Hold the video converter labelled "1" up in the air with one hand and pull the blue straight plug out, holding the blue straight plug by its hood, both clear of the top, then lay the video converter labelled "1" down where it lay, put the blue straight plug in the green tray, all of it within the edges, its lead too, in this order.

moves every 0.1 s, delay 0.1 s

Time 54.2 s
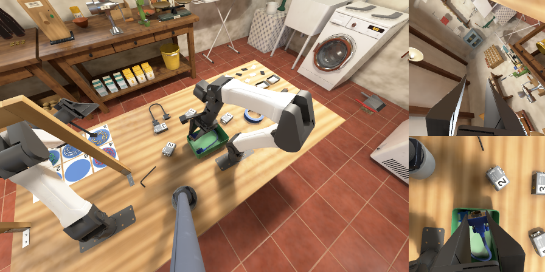C558 R488629327460588476434490575033 L370624375555488582438560551038

R503532509498507496500
R503530507503506495500
R503529505508504493500
R502528503511503492500
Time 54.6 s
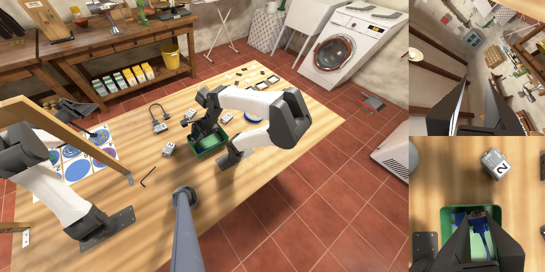C558 R489642331463591481440492580033 L370624375555488582438560551038

R502528501511503491500
R503526500508502490500
R504523499506501490500
R504518499503501492500
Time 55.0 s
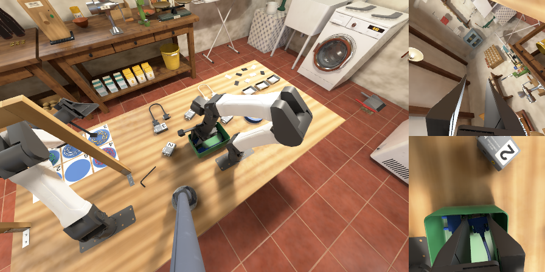C558 R489650331472596493441489580033 L370624375555488582438560551038

R504513498502501494500
R504509498
hold
hold
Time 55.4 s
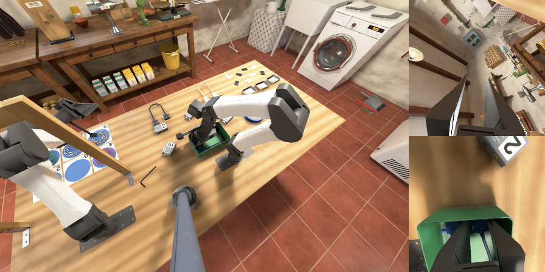C558 R489653331476597496441489580033 L370624375555488582438560551038

hold
R502502498500500500510
R500498499501500501508
R501493499
R502488499501500501500
R502477500
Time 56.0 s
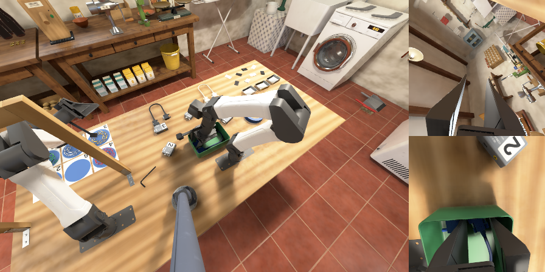C558 R489652331476597497441488580041 L370624375555488582438560551038

R501466501501500502519
R502460502
R504460504
R509461509
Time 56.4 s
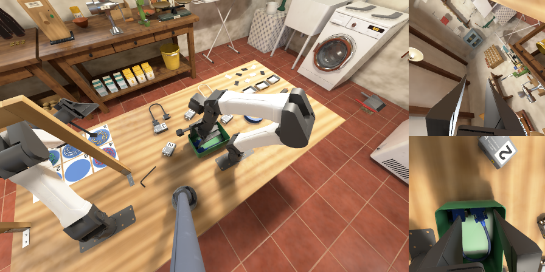C558 R490640331475597497441487580060 L370624375555488582438560551038

R513461516
R517464524501500501500
R518467527
R515475523500500501500
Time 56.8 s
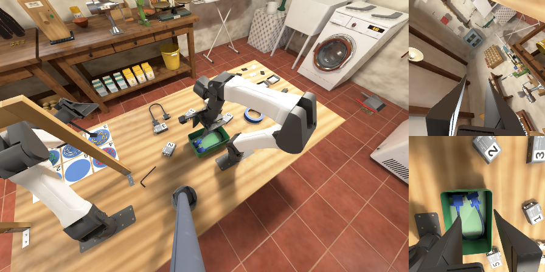C558 R495628337475597498442487580060 L370624375555488582438560551038

R510483515
R505490508
hold
hold
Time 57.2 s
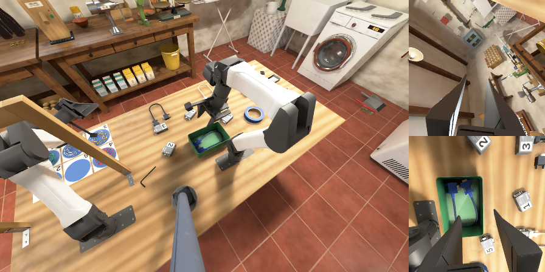C558 R500622344475597498442486580060 L370624375555488582438559551038

hold
hold
hold
hold
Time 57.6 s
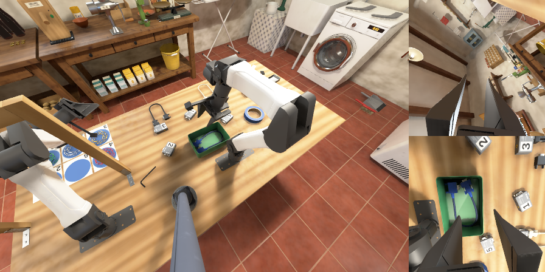C558 R500621344475597498442486580060 L370624375555488582438559551038

hold
hold
hold
hold
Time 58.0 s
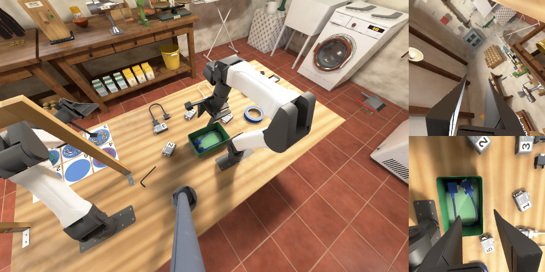C558 R500621344475597498442486580060 L370624375555488582438559551038

done
